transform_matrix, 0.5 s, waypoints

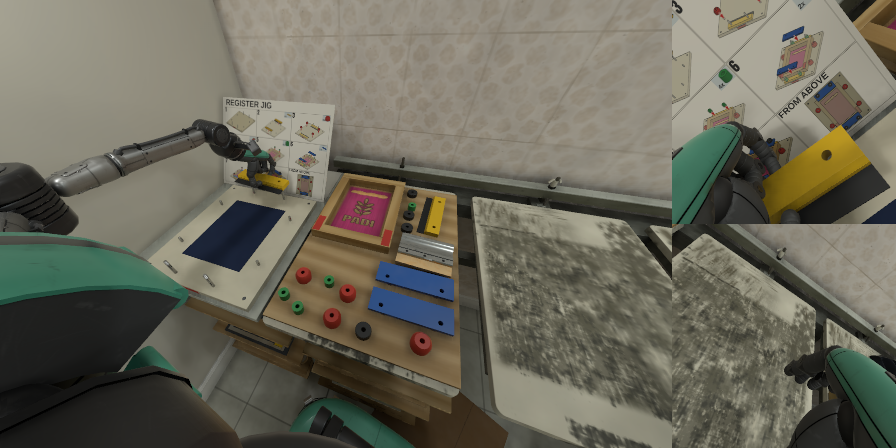R 451 -325 959, 1 0 -100, 100 0 1, 96, tips 15 -12 123, 21 106 124, 4 106 125, -13 107 122, -28 104 102. L 520 579 889, -1 2 -100, -100 -8 1, 20, tips 17 -22 107, 17 -70 108, 6 -45 63, -10 -42 56, -22 -41 51. Base. Head 30 38. Camera 119 71 1287, 60 38 -71, 49 -87 -4
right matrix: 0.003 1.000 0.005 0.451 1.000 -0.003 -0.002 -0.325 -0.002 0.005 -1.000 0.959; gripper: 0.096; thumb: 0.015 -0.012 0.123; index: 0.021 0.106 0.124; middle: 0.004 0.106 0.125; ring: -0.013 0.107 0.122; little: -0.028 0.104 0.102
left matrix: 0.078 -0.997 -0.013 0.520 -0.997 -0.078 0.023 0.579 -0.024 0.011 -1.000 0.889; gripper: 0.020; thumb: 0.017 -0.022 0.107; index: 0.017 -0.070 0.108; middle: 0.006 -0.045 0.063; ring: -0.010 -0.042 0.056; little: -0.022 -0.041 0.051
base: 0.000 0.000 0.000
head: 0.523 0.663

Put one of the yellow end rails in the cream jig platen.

right matrix: 0.003 1.000 0.005 0.451 1.000 -0.003 -0.001 -0.325 -0.001 0.005 -1.000 0.959
left matrix: 0.182 -0.983 -0.016 0.524 -0.983 -0.183 0.034 0.589 -0.036 0.009 -0.999 0.867; gripper: 0.005; thumb: 0.017 -0.034 0.103; index: 0.019 -0.058 0.103; ring: -0.011 -0.042 0.056; little: -0.021 -0.041 0.052
